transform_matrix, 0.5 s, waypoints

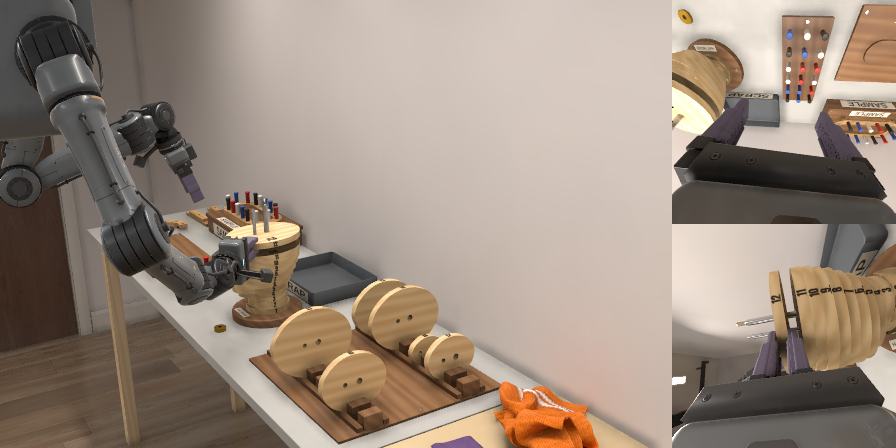R 410 18 192, 58 81 1, 0 1 -100, 15. L 336 300 260, 34 0 -94, 0 100 0, 94. Base. Camera 7 -1783 818, 30 90 -30, 94 -33 -4
right matrix: 0.813 0.000 0.583 0.410 -0.583 0.007 0.813 0.018 -0.004 -1.000 0.005 0.192; gripper: 0.015
left matrix: -0.939 -0.003 0.343 0.336 -0.003 1.000 0.000 0.300 -0.343 -0.001 -0.939 0.260; gripper: 0.094
base: 0.000 0.000 0.000

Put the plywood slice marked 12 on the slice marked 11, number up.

right matrix: 0.813 0.001 0.583 0.408 -0.583 0.008 0.813 0.015 -0.004 -1.000 0.007 0.191; gripper: 0.024
